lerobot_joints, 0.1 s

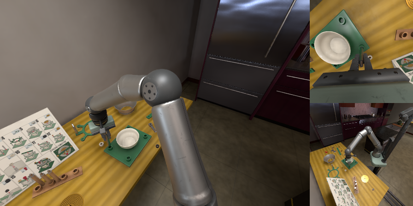R joints -3 36 35 97 -24 55 32, 507 258 119, 0 0 -100, -26 96 0, 14. Torso joints 540. Base. Camera 15 127 703, 75 -21 -62, -26 -96 0
{"j1.pos": -3.5, "j2.pos": 35.6, "j3.pos": 35.0, "j4.pos": 97.2, "j5.pos": -23.8, "j6.pos": 55.1, "j7.pos": 32.0, "grip.pos": 12, "t1.pos": 539.6, "forward.pos": 0.0, "left.pos": 0.0, "turn_left.pos": 0.0}

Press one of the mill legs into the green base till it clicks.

{"j1.pos": -3.5, "j2.pos": 35.5, "j3.pos": 35.0, "j4.pos": 97.2, "j5.pos": -23.8, "j6.pos": 55.1, "j7.pos": 32.1, "grip.pos": 0, "t1.pos": 539.6, "forward.pos": 0.0, "left.pos": 0.0, "turn_left.pos": 0.0}
